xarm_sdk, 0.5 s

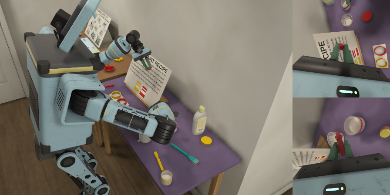R 507 -125 98, 51 39 -77, -36 -71 -60, 20. L 531 120 304, 28 -41 -87, -78 43 -46, 14. Base. Camera -166 -1076 1127, 39 69 -61, 87 -49 0
right.set_servo_cartesian([507.5, -125.1, 97.8, -142.2, -12.7, -36.8])
right.set_gripper_position(154)
left.set_servo_cartesian([530.7, 119.8, 303.9, -152.2, -11.2, -125.1])
left.set_gripper_position(111)
base.move(0.0, 0.0, 0.0)

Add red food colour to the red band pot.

right.set_servo_cartesian([530.3, -123.5, 93.0, -143.9, 13.1, -68.3])
right.set_gripper_position(146)
left.set_servo_cartesian([530.6, 119.4, 304.1, -152.1, -11.2, -125.1])
left.set_gripper_position(0)
base.move(0.0, -0.1, 0.0)
